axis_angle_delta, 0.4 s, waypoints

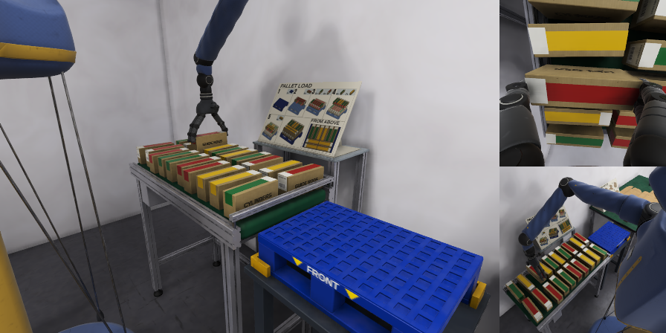R 785 -154 124, 1 -1 -100, -90 43 -1, 152, tips 0 -97 173, 15 100 172, -15 100 172. Base. Camera -343 -879 372, 87 39 -30, 41 -91 -2

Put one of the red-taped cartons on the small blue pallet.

position: -2.5 -4.1 8.1; rotation: 0.05 0.04 -1.00 4.5; thumb: 0.0 3.0 1.0; index: 0.0 -2.6 1.0; middle: 0.0 -2.7 1.0
base: 0.0 0.0 0.0
